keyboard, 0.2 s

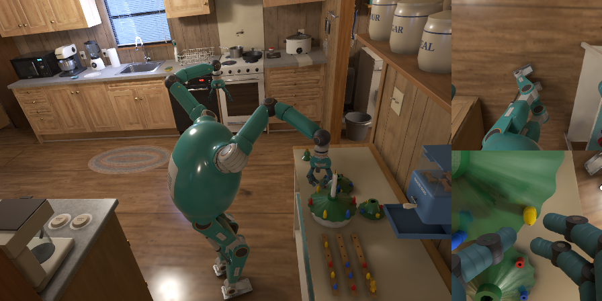R 336 878 1055, 0 100 -5, -93 2 37, 17, tips 0 -18 144, 12 22 147, -12 10 144. L -124 730 1826, 0 100 0, 99 0 -14, 126, tips 0 75 145, 12 -74 147, -12 -74 147. Base. Camera 1000, -6 53 85, 99 12 0

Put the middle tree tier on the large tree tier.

R> d21 r12 w19 i1 z37 thumb 0 -8 1 index 0 5 0 middle 0 9 1
